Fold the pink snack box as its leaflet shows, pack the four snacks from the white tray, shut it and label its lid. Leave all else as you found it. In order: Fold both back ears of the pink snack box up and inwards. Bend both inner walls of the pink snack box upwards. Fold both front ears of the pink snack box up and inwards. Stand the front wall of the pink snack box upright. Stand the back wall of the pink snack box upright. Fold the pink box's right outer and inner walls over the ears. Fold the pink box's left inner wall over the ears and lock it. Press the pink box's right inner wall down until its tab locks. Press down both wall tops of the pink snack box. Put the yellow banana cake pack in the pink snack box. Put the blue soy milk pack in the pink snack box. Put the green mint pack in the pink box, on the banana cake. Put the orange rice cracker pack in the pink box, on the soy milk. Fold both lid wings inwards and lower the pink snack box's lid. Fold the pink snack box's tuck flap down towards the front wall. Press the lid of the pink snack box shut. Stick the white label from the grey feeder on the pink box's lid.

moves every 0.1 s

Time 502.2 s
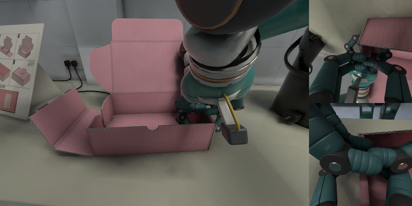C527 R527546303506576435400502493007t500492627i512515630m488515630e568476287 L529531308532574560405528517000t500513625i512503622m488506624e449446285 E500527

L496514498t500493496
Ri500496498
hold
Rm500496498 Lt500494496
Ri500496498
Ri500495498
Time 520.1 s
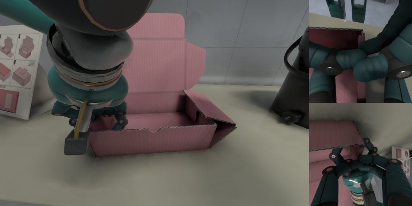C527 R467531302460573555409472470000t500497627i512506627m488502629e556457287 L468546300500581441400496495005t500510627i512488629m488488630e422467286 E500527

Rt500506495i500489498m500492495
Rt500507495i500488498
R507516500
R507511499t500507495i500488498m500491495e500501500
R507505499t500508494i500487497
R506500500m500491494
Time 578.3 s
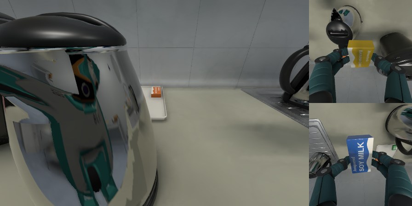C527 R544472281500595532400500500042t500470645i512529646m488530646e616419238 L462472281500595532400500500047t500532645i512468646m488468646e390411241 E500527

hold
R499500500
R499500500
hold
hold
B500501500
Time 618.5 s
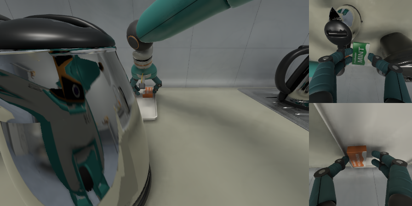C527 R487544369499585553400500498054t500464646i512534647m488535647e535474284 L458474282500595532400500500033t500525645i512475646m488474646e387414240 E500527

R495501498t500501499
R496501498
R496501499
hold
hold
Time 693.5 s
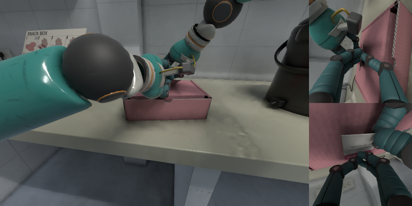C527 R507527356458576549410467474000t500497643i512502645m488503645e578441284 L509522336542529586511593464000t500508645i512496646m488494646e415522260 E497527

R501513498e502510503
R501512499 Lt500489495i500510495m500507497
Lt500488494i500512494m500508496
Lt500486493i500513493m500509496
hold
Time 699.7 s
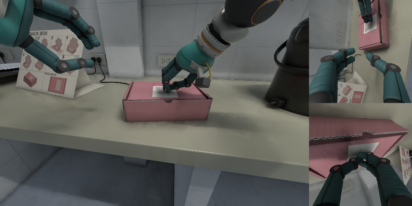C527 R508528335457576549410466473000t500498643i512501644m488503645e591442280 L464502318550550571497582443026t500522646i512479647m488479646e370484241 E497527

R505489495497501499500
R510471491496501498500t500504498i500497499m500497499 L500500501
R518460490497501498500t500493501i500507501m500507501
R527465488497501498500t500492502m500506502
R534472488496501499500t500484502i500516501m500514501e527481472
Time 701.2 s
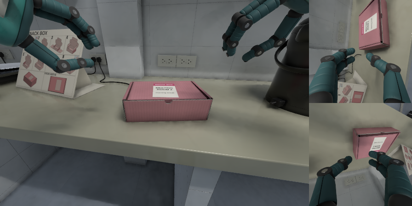C527 R545502322464585539407469481039t500471645i512527646m488528646e618428250 L464502318550550571497582443026t500522646i512479647m488479646e370484241 E497527

hold
R501500501
hold
hold
hold
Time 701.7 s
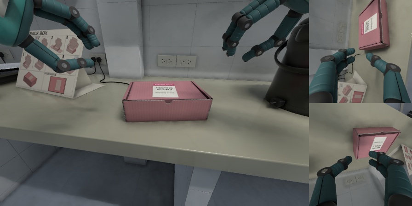C527 R545502322464585539407469481039t500471645i512527646m488528646e618428250 L464502318550550571497582443026t500522646i512479647m488479646e370484241 E497527

hold
hold
hold
hold
hold
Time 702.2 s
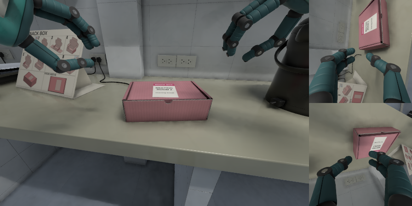C527 R545502322464585539407469481039t500471645i512527646m488528646e618428250 L464502318550550571497582443026t500522646i512479647m488479646e370484241 E497527

done
